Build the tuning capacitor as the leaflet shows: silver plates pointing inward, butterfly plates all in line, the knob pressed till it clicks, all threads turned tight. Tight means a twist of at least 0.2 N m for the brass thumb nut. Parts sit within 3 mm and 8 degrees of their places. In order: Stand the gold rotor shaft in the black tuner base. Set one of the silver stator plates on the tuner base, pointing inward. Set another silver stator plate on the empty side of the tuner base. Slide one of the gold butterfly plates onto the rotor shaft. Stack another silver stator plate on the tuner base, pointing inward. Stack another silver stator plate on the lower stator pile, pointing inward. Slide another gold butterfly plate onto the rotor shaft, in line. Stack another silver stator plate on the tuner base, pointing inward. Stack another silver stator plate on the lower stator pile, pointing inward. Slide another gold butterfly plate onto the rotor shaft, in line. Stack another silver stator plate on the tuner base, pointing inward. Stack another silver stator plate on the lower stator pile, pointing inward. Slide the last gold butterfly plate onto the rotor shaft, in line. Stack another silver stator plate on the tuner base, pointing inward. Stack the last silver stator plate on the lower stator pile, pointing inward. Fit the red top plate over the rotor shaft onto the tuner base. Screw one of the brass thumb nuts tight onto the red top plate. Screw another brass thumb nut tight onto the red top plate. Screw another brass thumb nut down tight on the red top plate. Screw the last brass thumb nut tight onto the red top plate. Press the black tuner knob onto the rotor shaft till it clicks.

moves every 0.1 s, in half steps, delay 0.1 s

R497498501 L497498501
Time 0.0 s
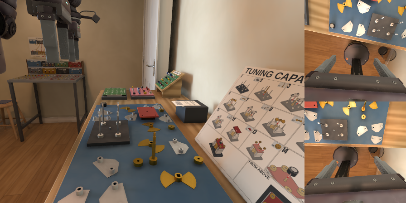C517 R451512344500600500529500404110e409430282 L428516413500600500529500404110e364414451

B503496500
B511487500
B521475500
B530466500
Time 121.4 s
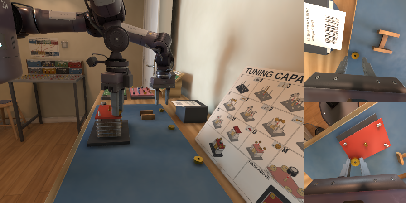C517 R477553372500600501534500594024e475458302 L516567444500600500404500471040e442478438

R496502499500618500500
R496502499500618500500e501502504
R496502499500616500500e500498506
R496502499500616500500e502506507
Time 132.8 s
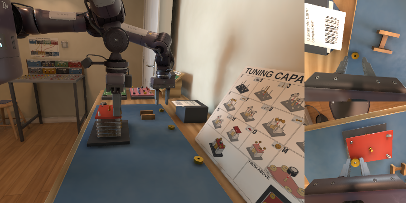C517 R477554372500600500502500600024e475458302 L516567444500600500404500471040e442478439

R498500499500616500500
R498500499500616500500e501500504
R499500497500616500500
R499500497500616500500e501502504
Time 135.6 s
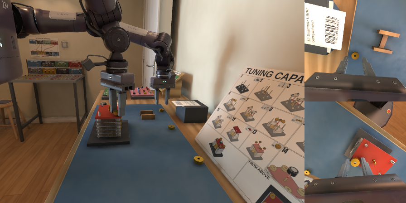C517 R477553372500600500420500559032e466441310 L516567444500600500404500471040e442478439

R498500499500384500500e502506505
R498498499500384500500
R498498499500386500500e503504503
R496498499500384500500e506506500
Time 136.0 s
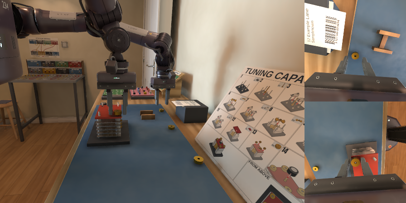C517 R477554372500600499403500475032e465440310 L516567444500600500404500471040e442478439

R498500499500384500500e504504501
R498500499500384500468
R498500499500384500500
R498498499500394500500
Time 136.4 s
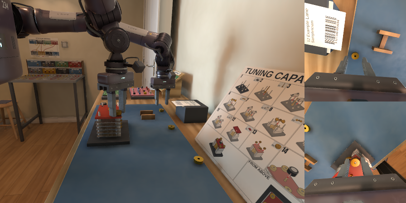C517 R477554372500600500458500409032e465440311 L516567444500600500404500471040e442478439

R496498499500434500500
hold
hold
R498498499500500500500
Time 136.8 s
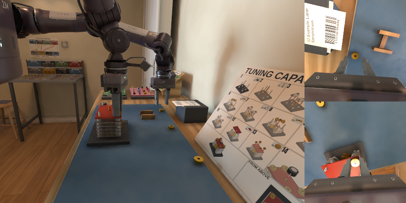C517 R477554372500600500497500400023e462437313 L517567444500600500404500471040e442478439

hold
hold
R498498499500550500500
R498498499500598500500
R498498499500614500500
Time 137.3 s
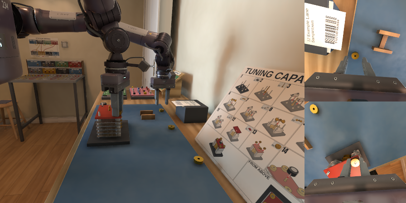C517 R477554372500600500472500404023e463438312 L516567444500600500404500471040e442478439

R498498499500616500500e519526488
R498498499500616500500
R498498499500616500500
R498498499500616500500
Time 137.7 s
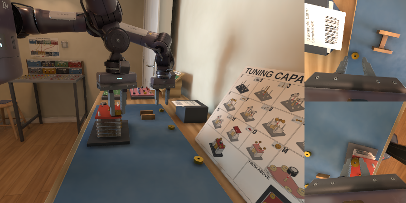C517 R477554372500600499408500461023e468444308 L516567444500600500404500471040e442478439

R498498499500616500500e516526491
R498498499500616500500
R498498499500616500500
R498498499500616500500
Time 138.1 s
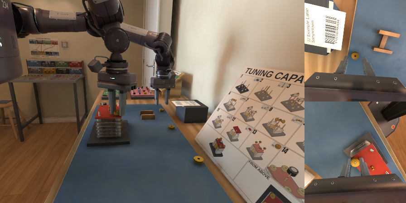C517 R477554372499600500412500547023e471450305 L516567444500600500404500471040e442478439

R498498499500616500500e510524495
R498498499500614500500
R498498499500614500500
R498498499500616500500
